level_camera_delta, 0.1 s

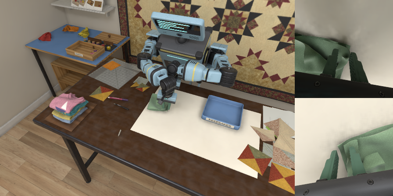R 109 865 857, 1 99 11, -95 -2 30, 24. L 140 864 963, -7 98 -16, 95 2 -30, 24. Base. Camera 900, -1 68 74, 100 1 0

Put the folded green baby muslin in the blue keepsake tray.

R514497496497500491500 L514497496497500491500 B500500500
